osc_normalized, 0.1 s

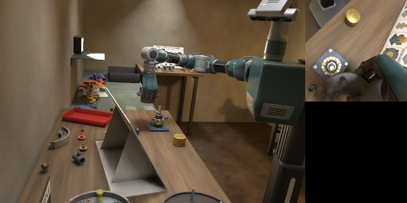R 553 -255 187, 20 -50 -84, -38 75 -53, 20, tips 16 29 123, 22 65 124, 4 63 123, -13 61 121, -28 63 109. Base. Camera 342 1030 555, 14 -95 -29, -98 -17 8

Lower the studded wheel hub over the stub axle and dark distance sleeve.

[-0.037, 0.005, -0.002, -0.006, -0.004, 0.001, 0.90, 0.000, 0.000, 0.000, 0.000, 0.000, 0.000, 0.000, 0.000, 0.000, 0.000, 0.000, 0.000, 0.000, 0.000, 0.000, 0.000, 0.000, 0.000]
